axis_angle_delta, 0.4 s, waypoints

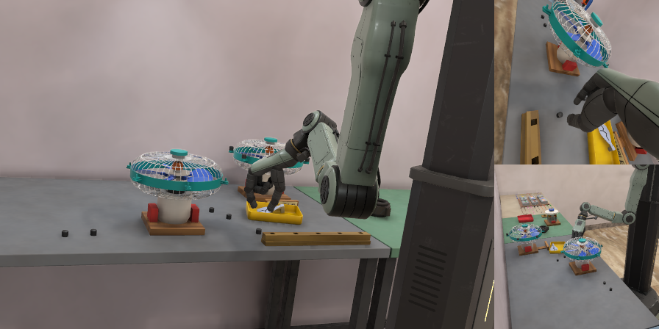R 470 -228 85, 4 -9 -100, 93 36 0, 14, tips 19 33 149, 21 80 150, 8 52 89, -13 48 80. Base. Camera -369 885 466, 62 -76 -20, -75 -65 12

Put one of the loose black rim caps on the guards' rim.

position: -0.7 -0.1 -3.7; rotation: -0.14 0.00 0.99 5.4; gripper: 1.5; thumb: 0.0 -0.1 0.0; index: 0.0 0.1 0.0; middle: 0.0 0.0 0.0; ring: 0.0 0.0 0.0
base: 0.0 0.0 0.0
